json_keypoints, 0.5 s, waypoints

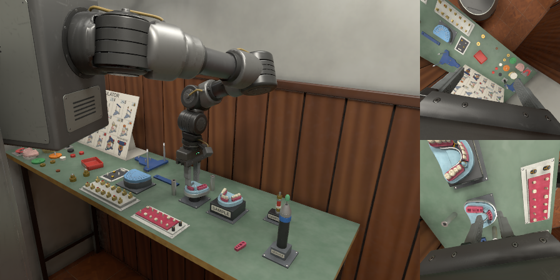R 442 -283 95, 0 0 -100, -91 42 0, 32. L 561 294 428, 0 0 -100, 0 100 0, 110. Base. Camera -481 -556 587, 92 21 -34, 23 -97 2
{"right": {"points": [441.4, -283.2, 215.4, 465.2, -294.0, 95.4, 418.1, -272.3, 95.3]}, "left": {"points": [561.5, 293.8, 547.6, 561.3, 358.7, 427.6, 561.3, 228.7, 427.7]}, "base": [0.0, 0.0, 0.000]}

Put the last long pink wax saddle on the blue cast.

{"right": {"points": [366.6, -375.4, 215.0, 376.7, -399.6, 95.1, 356.8, -351.7, 95.0]}, "left": {"points": [561.3, 293.2, 547.8, 561.1, 358.1, 427.8, 561.2, 228.1, 427.8]}}
